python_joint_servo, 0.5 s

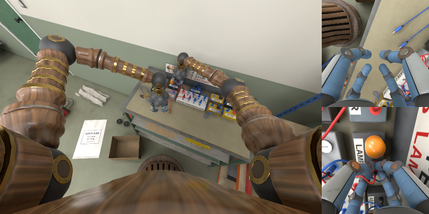R joints 23 62 -84 57 59 -75 104, 851 -163 91, 10 -1 -99, 37 -93 4, 6, tips 0 -10 178, 10 1 178, 1 15 180, -15 -3 180. L joints 24 89 -116 116 77 -67 -40, 518 8 190, -1 -1 -100, 70 71 -1, 34, tips 0 27 179, 26 0 179, 0 -27 179, -26 0 179. Torso joints 571. Base. Head 0 60. Camera 107 -1 918, 50 0 -87, 0 -100 0
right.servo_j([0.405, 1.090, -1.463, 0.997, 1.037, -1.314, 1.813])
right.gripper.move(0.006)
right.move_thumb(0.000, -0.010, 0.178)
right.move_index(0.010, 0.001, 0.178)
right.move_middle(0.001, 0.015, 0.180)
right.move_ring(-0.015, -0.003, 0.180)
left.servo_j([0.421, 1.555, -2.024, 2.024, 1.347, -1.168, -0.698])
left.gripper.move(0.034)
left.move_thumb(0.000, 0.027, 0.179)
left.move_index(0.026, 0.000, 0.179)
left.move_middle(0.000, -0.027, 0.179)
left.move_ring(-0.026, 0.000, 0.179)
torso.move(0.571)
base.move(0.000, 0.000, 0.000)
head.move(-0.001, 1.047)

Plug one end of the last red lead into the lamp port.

right.servo_j([0.391, 1.084, -1.457, 0.959, 1.036, -1.293, 1.792])
right.gripper.move(0.000)
right.move_thumb(0.000, 0.009, 0.166)
right.move_index(-0.018, 0.000, 0.158)
right.move_middle(0.000, -0.016, 0.159)
right.move_ring(0.017, 0.000, 0.159)
left.servo_j([0.420, 1.554, -2.024, 2.018, 1.350, -1.167, -0.703])
left.move_index(0.027, 0.000, 0.179)
left.move_ring(-0.027, 0.000, 0.179)
head.move(0.001, 1.048)
